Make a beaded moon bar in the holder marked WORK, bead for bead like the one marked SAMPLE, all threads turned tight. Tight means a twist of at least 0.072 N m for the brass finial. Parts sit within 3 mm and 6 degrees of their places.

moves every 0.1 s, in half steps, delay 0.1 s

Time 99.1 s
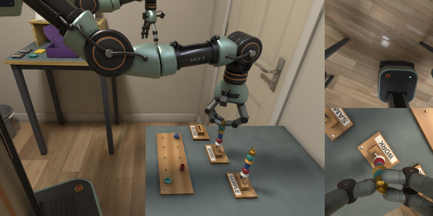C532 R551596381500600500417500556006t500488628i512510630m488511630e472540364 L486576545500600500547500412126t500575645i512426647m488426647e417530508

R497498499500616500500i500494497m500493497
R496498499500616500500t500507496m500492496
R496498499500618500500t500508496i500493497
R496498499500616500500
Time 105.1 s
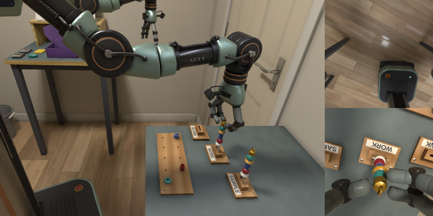C532 R551596381500600500451500587017t500482630i512517631m488517631e472540364 L486576545500600500547500412126t500575645i512426647m488426647e417530508

R498498501500382500500
R496496501500386500500t500503500i500497500m500496500
R497496503500398500500t500505500i500495500m500495500
R497498503499420498500t500505500i500495500m500495500
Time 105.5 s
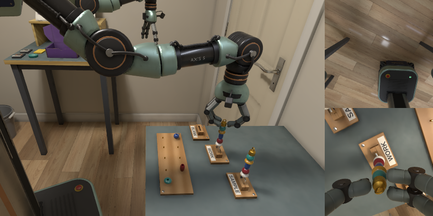C532 R551596381500600500403500524014t500484630i512515631m488515631e473539364 L486576545500600500547500412126t500575645i512426647m488426647e417530508

R496498501499452498500t500504500i500495500m500495500
R496498499500482500500t500499500i500495500m500495500
Rt500501498i500498499m500498499
Rt500505496i500497497m500497497
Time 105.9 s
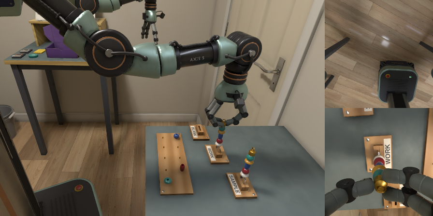C532 R551596381500600500400500495007t500486630i512510631m488510631e472540364 L486576545500600500547500412126t500575645i512426647m488426647e417530508

Rt500509494i500495496m500495496
R498498501500510500500
R496496501500536500500t500508496i500494497m500494497
R496496499500566500500
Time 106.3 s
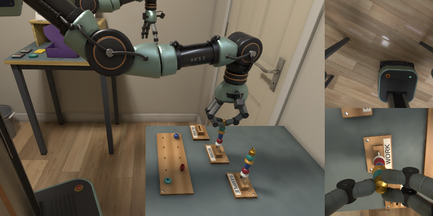C532 R551597381500600500400500500006t500488628i512510630m488510630e473539365 L486576545500600500547500412126t500575645i512426647m488426647e417530508

R496496499499592498500i500493497
R497496497499608498500m500493497
R497496499500614500500
R496498499500618500500
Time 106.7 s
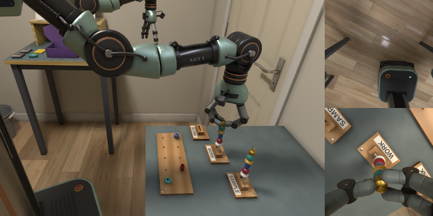C532 R551596381500600500421500562005t500488629i512510630m488510630e472540364 L486576545500600500547500412126t500575645i512426647m488426647e417530508

R496498499500618500500
R494498500500618500500
R496498499500618500500
R496498499500618500500
